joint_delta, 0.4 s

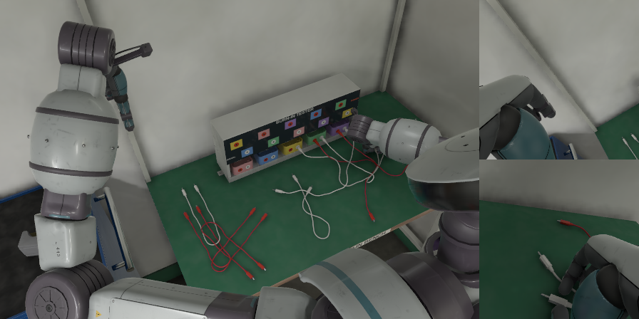R joints 49 44 -53 81 24 -100 147, 691 -489 -1, 28 -9 -95, -41 -91 -4, 7, tips 24 39 133, 26 78 135, 9 54 93. L joints 86 54 -35 101 64 -104 30, 686 376 606, 0 0 -100, -100 0 0, 84, tips 22 14 152, 22 -126 154, 8 -55 93. Torso joints 554. Base. Camera -124 405 1190, 64 -25 -73, -43 -90 -8

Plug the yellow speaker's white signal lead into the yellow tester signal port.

R500500500499500502500498t500503500i501498500m500500500 L501499500499500500500500t500500500i500496498m500501500 B500500500
